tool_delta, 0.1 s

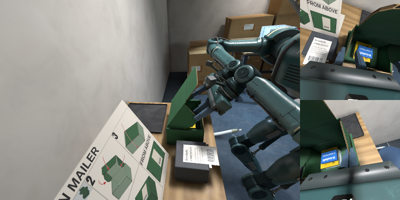R 180 393 674, -78 60 18, 26 4 96, 2. L 144 373 480, -67 73 13, 16 -3 99, 30. Base. Camera 1334, -6 52 85, 99 11 0

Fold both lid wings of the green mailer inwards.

R498500501501498500498 L502500464498498510504 B500500500
